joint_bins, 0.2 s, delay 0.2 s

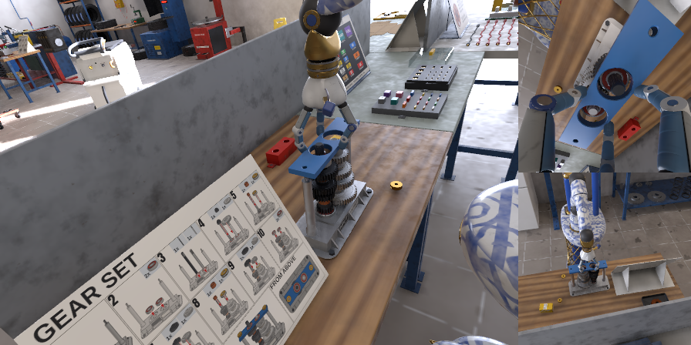R joints 2 23 1 105 -2 50 0, 508 -15 219, 3 -2 -100, 100 1 3, 76, tips 0 -37 147, 42 32 147, -38 31 148. Torso joints 584. Base. Camera 230 541 555, 56 -63 -54, -81 -57 -17

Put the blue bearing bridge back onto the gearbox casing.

128 128 128 128 128 127 128 109 128 128 128 128 128 128 128 128 128 128 128 128 128
